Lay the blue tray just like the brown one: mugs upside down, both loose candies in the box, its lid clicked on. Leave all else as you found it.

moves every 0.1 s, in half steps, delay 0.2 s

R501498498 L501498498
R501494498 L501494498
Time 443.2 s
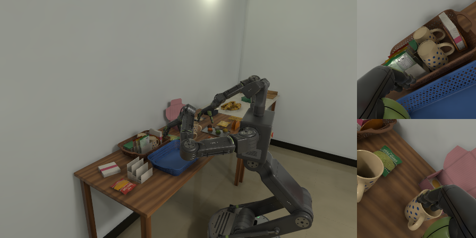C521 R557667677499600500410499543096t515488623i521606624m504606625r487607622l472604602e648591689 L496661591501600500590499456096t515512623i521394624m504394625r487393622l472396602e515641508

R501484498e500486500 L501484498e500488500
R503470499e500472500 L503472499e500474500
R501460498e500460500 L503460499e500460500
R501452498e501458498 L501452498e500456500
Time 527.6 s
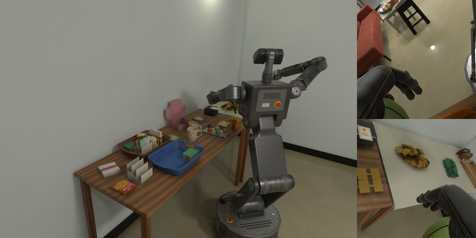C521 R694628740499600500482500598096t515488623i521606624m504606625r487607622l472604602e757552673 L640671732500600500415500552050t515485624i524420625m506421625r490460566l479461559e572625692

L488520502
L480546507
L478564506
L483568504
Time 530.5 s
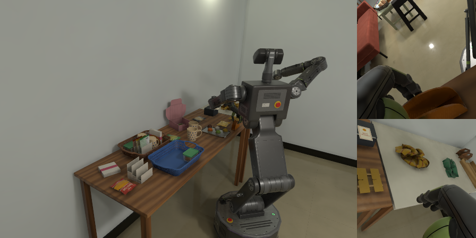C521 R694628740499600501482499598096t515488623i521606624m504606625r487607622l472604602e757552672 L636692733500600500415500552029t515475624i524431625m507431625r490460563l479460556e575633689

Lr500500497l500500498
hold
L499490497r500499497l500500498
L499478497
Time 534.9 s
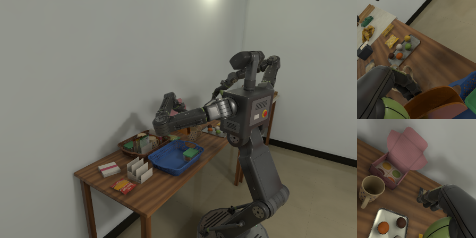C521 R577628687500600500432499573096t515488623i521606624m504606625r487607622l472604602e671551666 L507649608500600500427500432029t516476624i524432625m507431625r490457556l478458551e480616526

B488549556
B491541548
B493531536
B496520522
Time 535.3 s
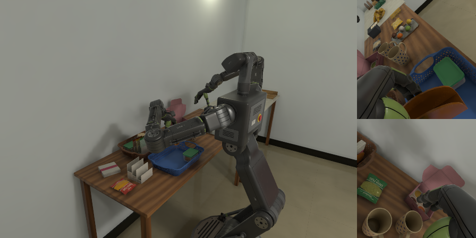C521 R543628661500600500420499560096t515488623i521606624m504606625r487607622l472604602e639552656 L488649571500600500440500420029t516476624i524432625m507431625r490457556l478458551e476617485

Lt500486497 B498508509
hold
hold
hold
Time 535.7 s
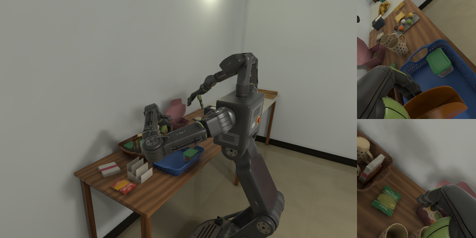C521 R534628652499600500417499555096t515488623i521606624m504606625r487607622l472604602e627553651 L484648559500600500445500417029t515476624i524432625m507431625r490457556l478458551e476617469

hold
hold
hold
hold
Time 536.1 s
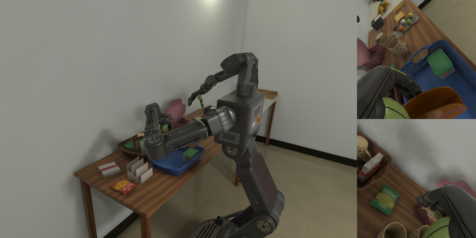C521 R534628652499600500417499555096t515488623i521606624m504606625r487607622l472604602e626552651 L484648559500600500445500417029t515476624i524432625m507431625r490457556l478458551e477617469

hold
L504502502
L501520503
L500542504
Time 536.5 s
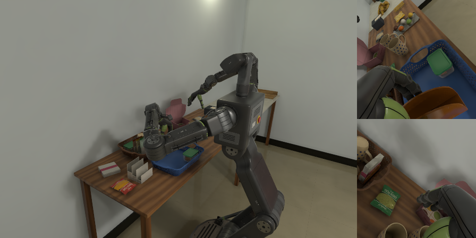C521 R534628652499600500417499555096t515488623i521606624m504606625r487607622l472604602e626552651 L484649559500600500445500417029t515476624i524432625m507431625r490457556l478458551e477617468

L500566506500502500500
L499578508
L500568506
L501544503
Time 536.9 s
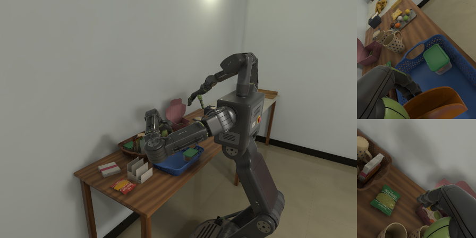C521 R534628652499600500417499555096t515488623i521606624m504606625r487607622l472604602e626552651 L484662561500600500444500417029t515476624i524432625m507431625r490457556l478458551e478622469

L503522499
L503506499
hold
hold
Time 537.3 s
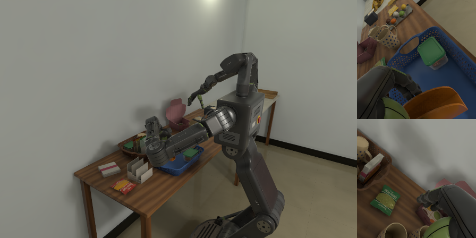C521 R534628652499600500417499555096t515488623i521606624m504606625r487607622l472604602e626552651 L484669561500600500444500417029t515476624i524432625m507431625r490457556l478458551e479625469

L500516504498502499500
L502534512497504497500
L503548508
L501552503
L501550498
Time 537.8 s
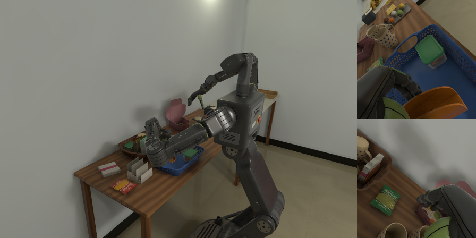C521 R534628652499600500417499555096t515488623i521606624m504606625r487607622l472604602e626552651 L484672563501600498443499418029t515476624i524432625m507431625r490457556l478458551e479627472

L501546498
L501536498
L503526499
L503520499
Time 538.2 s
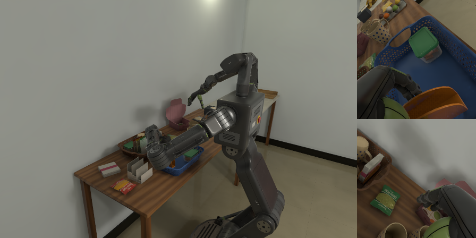C521 R534628652499600500417499555096t515488623i521606624m504606625r487607622l472604602e626552651 L484684563501600498442499418029t515476624i524432625m507431625r490457556l478458551e481631472

L501520498
L501518498
L501514498
Le497496503
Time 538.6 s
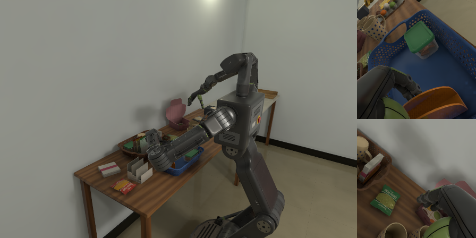C521 R534628652499600500417499555096t515488623i521606624m504606625r487607622l472604602e626552651 L484689563501600498442499418029t515476624i524432625m507431625r490457556l478458551e482633473

hold
hold
L503498499
hold
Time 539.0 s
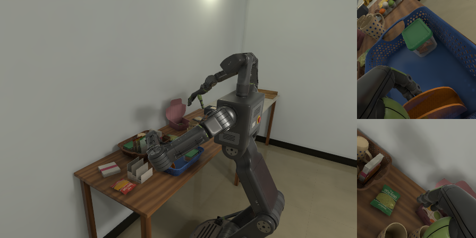C521 R534628652499600500417499555096t515488623i521606624m504606625r487607622l472604602e626552651 L484691563501600498442499418029t515476624i524432625m507431625r490457556l478458551e482633473

hold
Lt501493498i499504499m500503499
Lt501500500i500501500m500501500
Lt500502500i500498500m500498500
Lt500504500i500495500m500495500
Lt500505500i500493500m500493500r500501502l500501501
Lm500495500r500500504l501503503
Lt500502500i500497500r500501504l500501504
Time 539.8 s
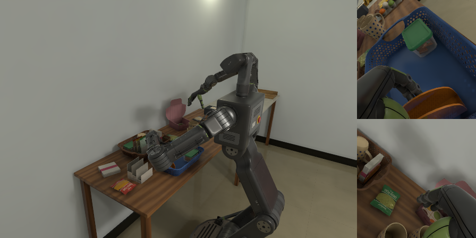C521 R534628652499600500417499555096t515488623i521606624m504606625r487607622l472604602e626552651 L484691563501600498442499418036t515479624i524429625m507428625r490457556l478458551e482633473

Lr500502506l500501503
Lr500502505l500501506
Lr500500503
Lr500500502
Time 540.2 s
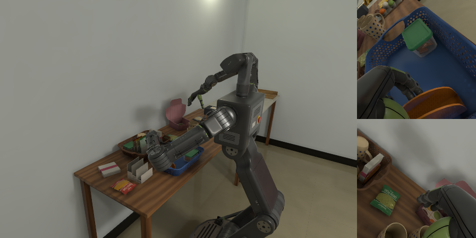C521 R534628652499600500417499555096t515488623i521606624m504606625r487607622l472604602e626552651 L484691563501600498442499418043t515482624i524424625m507424625r490459562l478460555e482633473

Lr500500502
hold
L501488498
L501472498
L501450498
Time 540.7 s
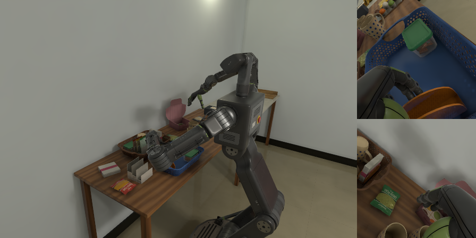C521 R534628652499600500417499555096t515488623i521606624m504606625r487607622l472604602e626552651 L484691563501600498442499418043t515482624i524424625m507424625r490459565l478461559e482633473

L503434499
L495424496500492500500t500505500i500495500m500495500
L484422491500476500500
L471432486500458500500t500504500i500496500
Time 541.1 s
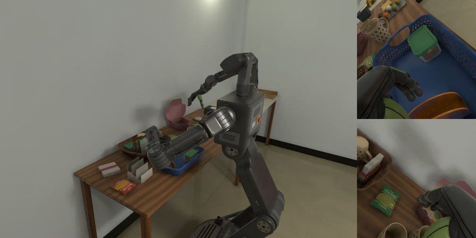C521 R534628652499600500417499555096t515488623i521606624m504606625r487607622l472604602e626552651 L484680563501600498443499418043t515482624i524424625m507424625r490459566l478461559e480628471

L459450483500446500500
L452466480500440500500
L448474479500440500500
L443476476501440503500
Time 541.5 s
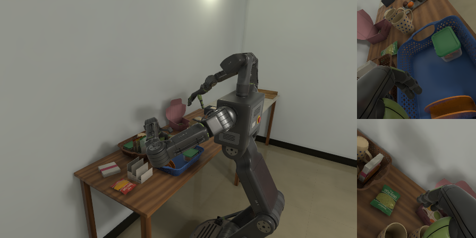C521 R534628652499600500417499555096t515488623i521606624m504606625r487607622l472604602e626552651 L478668561501600498467499406052t515486624i524420625m507420625r490459566l478461559e480623466

L438480477501438503500
L438484477500438500500
L438488477500438500500
L438490477501438503500
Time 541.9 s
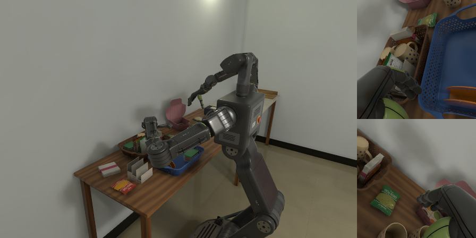C521 R534628652499600500417499555096t515488623i521606624m504606625r487607622l472604602e626552651 L464663556501600499518499402052t515486624i524420625m507419625r490459566l478461559e482619458

L442494478501438503500e499492497
L448498479500438500500e496496505
L452502480500438500500e495508511
L460508486501446503500
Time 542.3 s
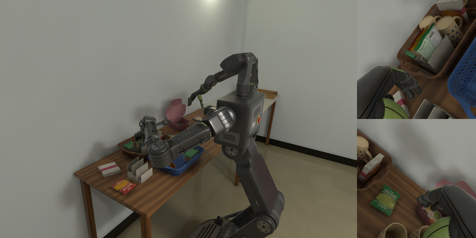C521 R534628652499600500417499555096t515488623i521606624m504606625r487607622l472604602e626552651 L450662551501600500560499420052t515486624i524420625m507419625r490459566l478461559e482617457

L472514490501458503500
L482512492500474500500
L493506495500490500500
hold
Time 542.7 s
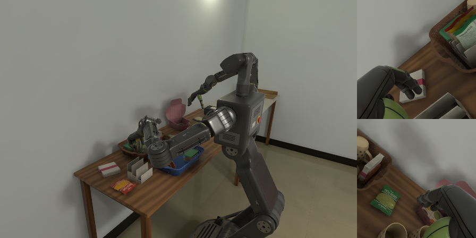C521 R534628652499600500417499555096t515488623i521606624m504606625r487607622l472604602e626552651 L443664548500600500583500444052t515486624i524420625m507419625r490459566l478461559e482620459

hold
hold
hold
hold
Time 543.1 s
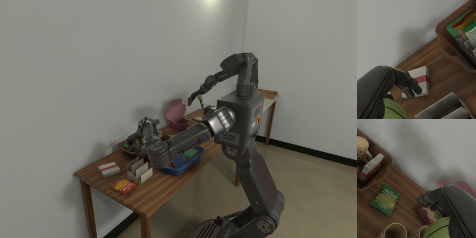C521 R534628652499600500417499555096t515488623i521606624m504606625r487607622l472604602e626552651 L442665548500600500585500448052t515486624i524420625m507419625r490459566l478461559e482620460

L504498502
hold
L503498499
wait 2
L494522504
L488546508
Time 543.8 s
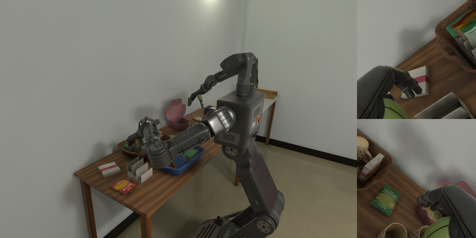C521 R534628652499600500417499555096t515488623i521606624m504606625r487607622l472604602e626552651 L442665548500600500585500447052t515486624i524420625m507419625r490459566l478461559e482621460

L488564508
L491568505
L496562500
L500548500
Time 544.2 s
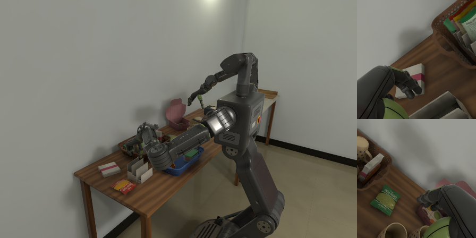C521 R534628652499600500417499555096t515488623i521606624m504606625r487607622l472604602e626552651 L439675549500600500585500447052t515486624i524420625m507419625r490459566l478461559e482624462

L502534501
L503524499
L503512499
hold
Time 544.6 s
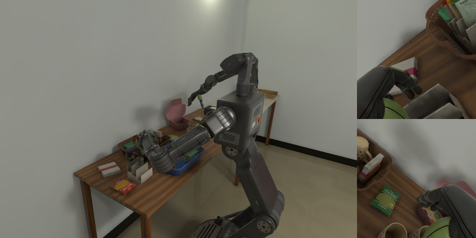C521 R534628652499600500417499555096t515488623i521606624m504606625r487607622l472604602e626552651 L439686549500600500585500447052t515486624i524420625m507419625r490459566l478461559e483629463

hold
Lt500494500i500505500m500505500
hold
Lt500494500i500505500
Lt500496500i500505500m500504500
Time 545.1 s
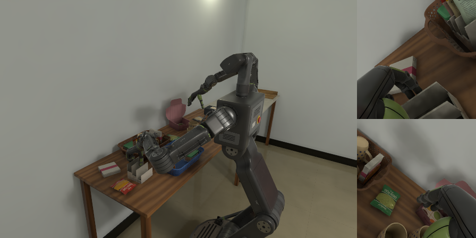C521 R534628652499600500417499555096t515488623i521606624m504606625r487607622l472604602e626552651 L439687549500600500585500447047t515484624i524422625m507422625r490459566l478461559e484629463

Lt500496500i500505500m500504500
Lt500496500i500505500m500504500
Lt500496500i500505500m500504500
Lt500501500i500501500m500504500
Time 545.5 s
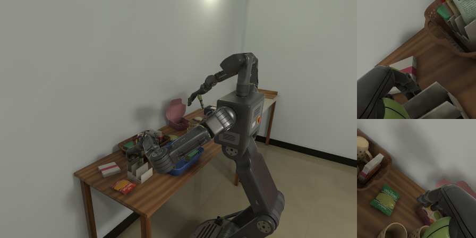C521 R534628652499600500417499555096t515488623i521606624m504606625r487607622l472604602e626552651 L439687549500600500585500447035t515479625i524428626m507427625r490459566l478461559e484629463

Lm500501500
Lt500491498i499504499m500502499
Lt501481496i499509498m499505498r500500497l501499498
Lt502476494i499512497m499509497
Ll501499497
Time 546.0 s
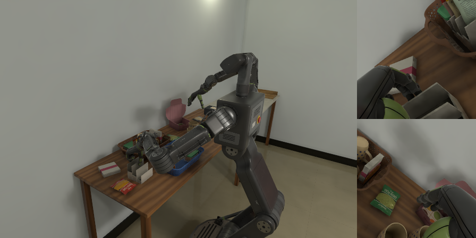C521 R534628652499600500417499555096t515488623i521606624m504606625r487607622l472604602e626552651 L439687549500600500585500447033t515477624i524430625m507429625r490459565l478461559e484629463

Li498512497m500510497r500500497l501500498
Ll500500498
Lr500500497l500500498
hold
L501496498i499512497r500500497l500499498
L501484498
L500470500
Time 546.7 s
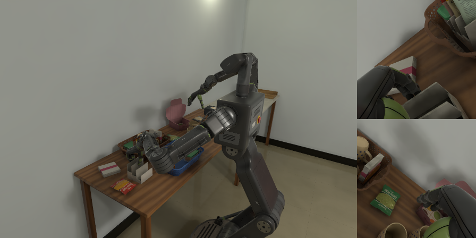C521 R534628652499600500417499555096t515488623i521606624m504606625r487607622l472604602e626552651 L439687549500600500585500447031t515476624i523430625m506430625r490460560l479460555e484629463

L502452501r500499498l500499498
L504436500499504502500
L513436495494516510500e493468486
L525446493489530521500r499499499
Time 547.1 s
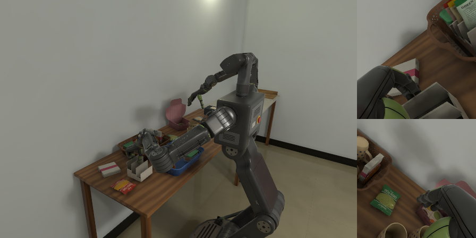C521 R534628652499600500417499555096t515488623i521606624m504606625r487607622l472604602e626552651 L439681550500600500585500447031t515477624i524430625m507430625r490459558l478459553e483628463

L535452495486540529500
L544454499485544531500
L551452508484546532500
L558450517484546532500
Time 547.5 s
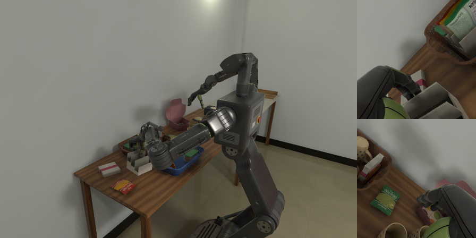C521 R534628652499600500417499555096t515488623i521606624m504606625r487607622l472604602e626552651 L444668548482598494569508429031t515477624i524430625m507430625r490458556l478458552e483620457

L569452531487540527500
L577454545488534523500
L579460559491524516500
L576466568495512507500e468522587
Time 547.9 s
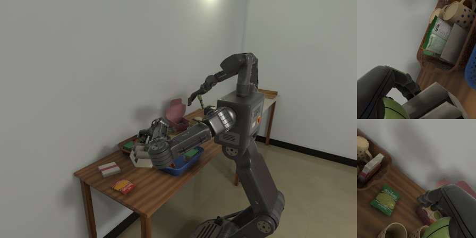C521 R534628652499600500417499555096t515488623i521606624m504606625r487607622l472604602e626552651 L456658553459591494541512410031t515477624i524430625m507430625r490458556l478458552e482620459

L571476575501500498500e470526604
L568482580503492493500e476530620
L566490581505486487500e488532629
L561494584507480483500e499530632
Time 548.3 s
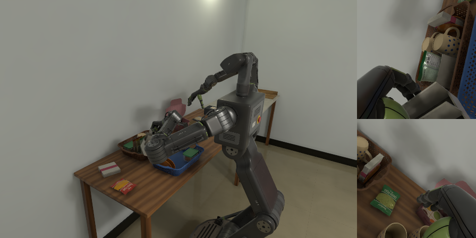C521 R534628652499600500417499555096t515488623i521606624m504606625r487607622l472604602e626552651 L472652569455589495534512407031t515477624i524430625m507430625r490458556l478458552e476625481

L558502585508474480500e512530628
L557506587509470478500e524528625
L553510587513466475500e535528614
L549518585514464471500e542524602
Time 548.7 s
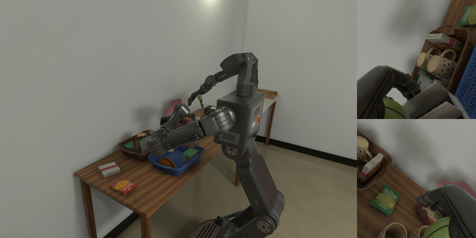C521 R534628652499600500417499555096t515488623i521606624m504606625r487607622l472604602e626552651 L483651585467594493548511413031t515477624i524430625m507430625r490458556l478458552e477630502

L544528583514462471500e535506588
L540534577514462471500e526490573
L527536555511470479500e521496548
L516532530508480486500e519510523
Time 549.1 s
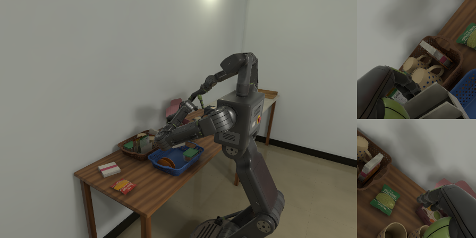C521 R534628653499600500417499555096t515488623i521606624m504606625r487607622l472604602e626552651 L496657606490599496574504433031t515477624i524430625m507430625r490458556l478458552e486634528

L507520509
hold
hold
hold
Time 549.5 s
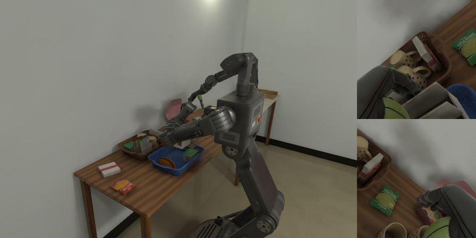C521 R534628653499600500417499555096t515488623i521606624m504606625r487607622l472604602e626552651 L500663613500600499582500442031t515477624i524430625m507430625r490458556l478458552e488635531

hold
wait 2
L500496496
hold
hold
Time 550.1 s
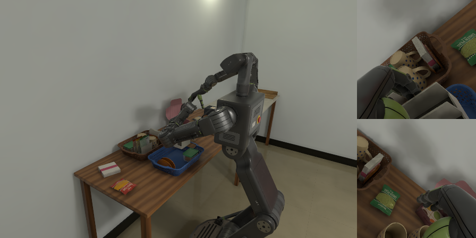C521 R534628653499600500417499555096t515488623i521606624m504606625r487607622l472604602e626552651 L500663613500600500582500442031t515477624i524430625m507430625r490458556l478458552e488635531

L499498497
hold
L500508500
L500526504497498501500
L500542504
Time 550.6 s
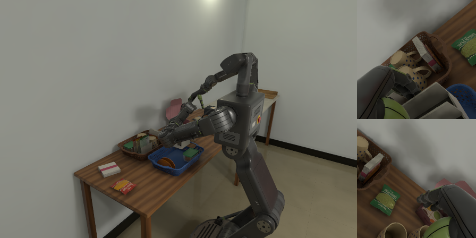C521 R534628653499600500417499555096t515488623i521606624m504606625r487607622l472604602e626552651 L499663613499600500582500442031t515477624i524430625m507430625r490458556l478458552e488635531

L499548502
L499550497
L499548497
L502540496
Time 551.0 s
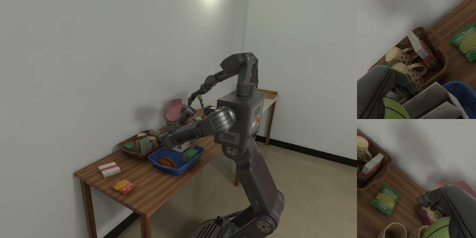C521 R534628653499600500417499555096t515488623i521606624m504606625r487607622l472604602e626552651 L499673614499600498582500443031t515477624i524430625m507430625r490458556l478458552e490640530

L504530495
L504522495
L504520495e502504496
L502518496
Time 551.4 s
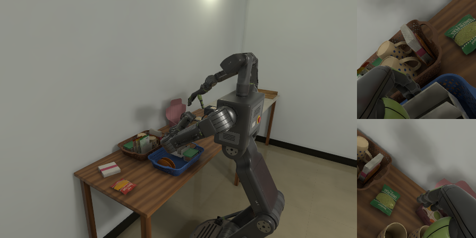C521 R534628652499600500417499555096t515488623i521606624m504606625r487607622l472604602e626552651 L499681614499600498582500443031t515477624i524430625m507430625r490458556l478458552e492642528

L502514496
L502508496
L501502498
hold
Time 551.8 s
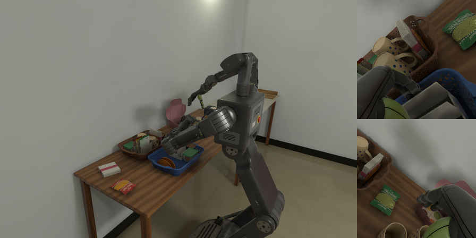C521 R534628653499600500417499555096t515488623i521606624m504606625r487607622l472604602e626552651 L500685613499600498582500443031t515477624i524430625m507430625r490458556l478458552e492644527

hold
L502500496t501484496i499509498m499507498r500499500
Lt500494499i500503499m500502499
Lt500501500i500499500m500499500r500501500
Lt500503500i500497500m500497500r500501500
Lt500505500i500495500m500495500
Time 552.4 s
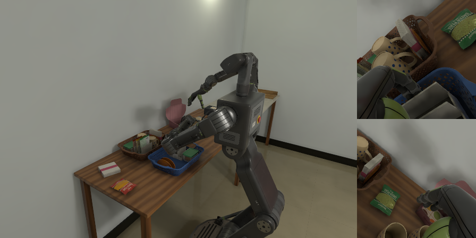C521 R534628653499600500417499555096t515488623i521606624m504606625r487607622l472604602e626552651 L500685613499600498582500443033t515478624i524429625m506429625r490458556l478458552e493644527

Lt500507500i500493500m500493500r500500503l500501501
Lt500505500m500495500r500501504l501502505
Li500497500r500501508l500501504
Lr500501506l500501503
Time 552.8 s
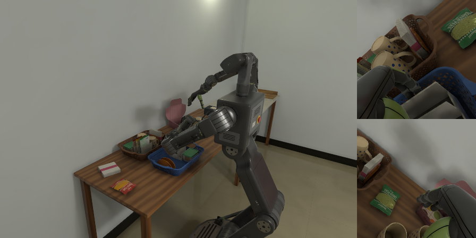C521 R534628653499600500417499555096t515488623i521606624m504606625r487607622l472604602e626552651 L500686613499600498582500443046t515484624i524423625m506422625r490459559l478459553e493644527

Ll500500502
Lr500500502
Lr500500502l501500502
hold
Ll500500502
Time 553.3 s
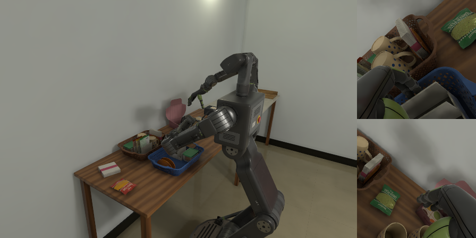C521 R534628653499600500417499555096t515488623i521606624m504606625r487607622l472604602e626552651 L500686613499600498582500443048t515485624i524422625m506422625r490460566l479460558e493644527

Rr500499500
Ri501500500m501500500r500480501l501492504
Ri502500500m502500500r501448487l503463506 Ll501501501
Rr502436457l507439486 Lt500499500
Ri502500500r502456447l507444457
Rr502484459l505471452
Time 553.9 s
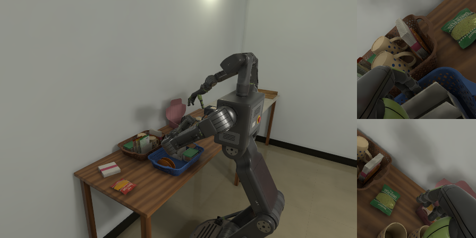C521 R534628653499600500417499555096t515488623i523605624m506606625r488556609l474568608e626552651 L500686613499600498582500443048t515485624i524422625m506422625r490460566l479461560e493644527

Rr501498485l501495470
Rr500500498l500501492
R503498499r500500498l500500498 L501494498
R515508515501506503500r500500498 L501480498
